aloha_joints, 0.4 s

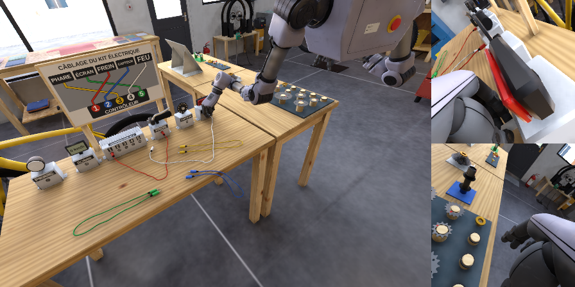R joints -12 26 133 18 -82 18, 398 -331 213, -1 2 -100, 100 0 -1, 96, tips 15 -12 123, 26 105 124, 5 106 125, -16 106 122, -40 102 103. L joints 15 4 69 -32 -93 106, 453 412 45, 2 0 -100, 27 -96 1, 5, tips 14 -37 124, 21 -58 126, 5 -57 125, -12 -41 57, -28 -39 52. Torso joints 619. Base. Camera -562 698 672, 74 -23 -63, -35 -93 -7
[0.268, 0.070, 1.196, -0.554, -1.619, 1.846, 0.05, 0.014, -0.037, 0.124, 0.021, -0.058, 0.126, 0.005, -0.057, 0.125, -0.012, -0.041, 0.057, -0.028, -0.039, 0.052, -0.209, 0.451, 2.330, 0.311, -1.427, 0.322, 1.00, 0.015, -0.012, 0.123, 0.026, 0.105, 0.124, 0.005, 0.106, 0.125, -0.016, 0.106, 0.122, -0.040, 0.102, 0.103, 0.619, 0.000, 0.000, 0.000]

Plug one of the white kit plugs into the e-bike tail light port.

[0.316, 0.072, 1.147, -0.561, -1.595, 1.861, 0.00, 0.018, -0.064, 0.112, 0.020, -0.042, 0.120, 0.005, -0.043, 0.118, -0.012, -0.042, 0.056, -0.027, -0.040, 0.051, -0.193, 0.440, 2.322, 0.308, -1.434, 0.312, 1.00, 0.015, -0.012, 0.123, 0.026, 0.105, 0.124, 0.005, 0.106, 0.125, -0.016, 0.106, 0.122, -0.040, 0.102, 0.103, 0.619, 0.000, 0.000, 0.000]
